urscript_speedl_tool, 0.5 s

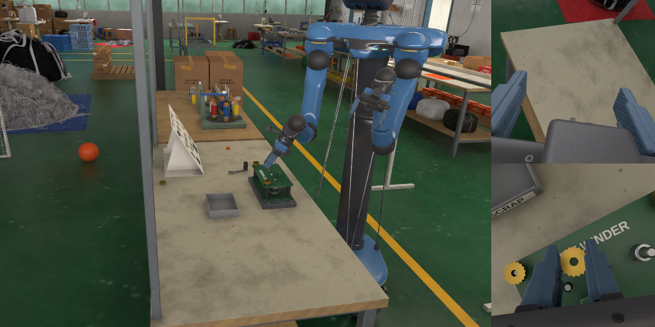R 114 664 1662, -51 86 4, 10 1 99, 26. L 435 382 1411, -47 54 -70, -88 -25 39, 94. Base. Camera 1621, 1 37 93, 100 -3 0

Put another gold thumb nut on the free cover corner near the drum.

speedl(in_tool([-0.157, -0.093, -0.066, 0.14, 0.08, -0.27]), a=5) # right
rq_move(254) # right
speedl(in_tool([0.000, 0.000, 0.000, 0.00, 0.00, 0.00]), a=5) # left
rq_move(0) # left
set_base([0.000, 0.000, 0.000])
